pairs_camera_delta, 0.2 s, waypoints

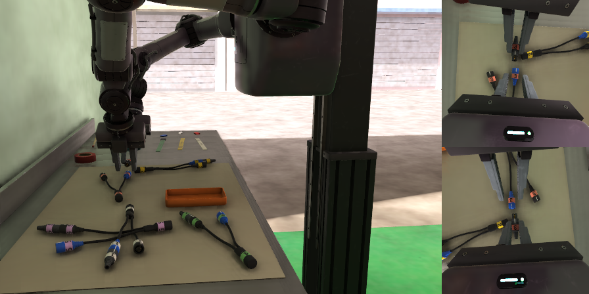R -250 33 1139, 0 98 -22, -100 -2 -8, 15. L -241 47 1068, -3 78 62, 100 -1 6, 29. Base. Camera 1136, 0 -98 -22

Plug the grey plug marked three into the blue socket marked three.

R: position x=+3 y=+1 z=-5 rotation rx=-0.6 ry=+0.3 rz=+1.0 grip=-15 | L: position x=+1 y=+6 z=+11
